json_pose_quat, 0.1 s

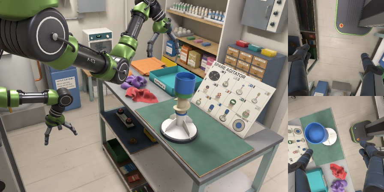R 627 22 1295, -6 -30 -95, -98 20 0, 120, tips 0 -69 145, 12 68 146, -12 68 147. L 152 221 843, 10 0 -99, -99 0 -10, 126, tips 0 75 145, 12 -74 147, -12 -74 147. Base. Camera 33 -791 1645, 45 74 -50, 86 -50 3
{"right": {"position": [0.627, 0.022, 1.295], "rotation": [0.120, 0.626, -0.764, 0.101], "gripper": 0.120, "thumb": [0.000, -0.069, 0.145], "index": [0.012, 0.068, 0.146], "middle": [-0.012, 0.068, 0.147]}, "left": {"position": [0.152, 0.221, 0.843], "rotation": [0.036, -0.706, 0.706, -0.037], "gripper": 0.126, "thumb": [0.000, 0.075, 0.145], "index": [0.012, -0.074, 0.147], "middle": [-0.012, -0.074, 0.147]}, "base": [0.000, 0.000, 0.000]}

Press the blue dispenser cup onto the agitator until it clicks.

{"done": true}
